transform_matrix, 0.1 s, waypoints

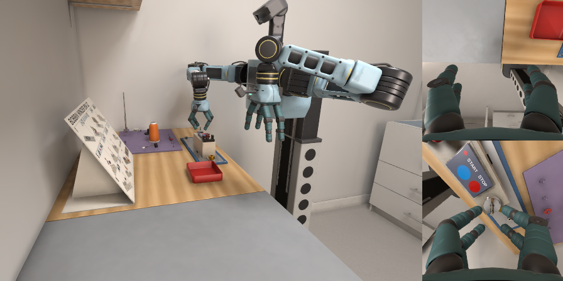R 319 -159 113, -9 -14 -99, 85 -52 0, 31, tips 18 -24 130, 19 22 130, -19 22 130, -19 -22 130. L 285 360 219, 0 0 -100, 0 -100 0, 112, tips 19 66 131, 19 -66 131, -19 -66 131, -19 66 131. Base. Camera 658 1001 406, -30 -91 -29, -95 31 2
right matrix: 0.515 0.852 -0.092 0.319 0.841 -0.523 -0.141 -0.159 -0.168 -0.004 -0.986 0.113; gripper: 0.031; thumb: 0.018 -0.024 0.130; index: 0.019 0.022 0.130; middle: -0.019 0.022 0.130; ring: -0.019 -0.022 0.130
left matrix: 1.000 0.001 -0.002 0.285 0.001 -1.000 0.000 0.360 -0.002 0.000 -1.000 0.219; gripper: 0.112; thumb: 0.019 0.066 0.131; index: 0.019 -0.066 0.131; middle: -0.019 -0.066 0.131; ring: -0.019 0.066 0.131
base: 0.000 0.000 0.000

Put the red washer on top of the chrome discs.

right matrix: 0.579 0.809 -0.103 0.332 0.798 -0.588 -0.135 -0.176 -0.170 -0.004 -0.985 0.158; gripper: 0.002; thumb: 0.018 -0.008 0.125; index: 0.019 -0.001 0.122; middle: -0.019 0.000 0.122; ring: -0.019 0.000 0.122
left matrix: 1.000 0.001 -0.001 0.285 0.001 -1.000 0.000 0.361 -0.001 0.000 -1.000 0.219
base: 0.000 0.000 -0.001
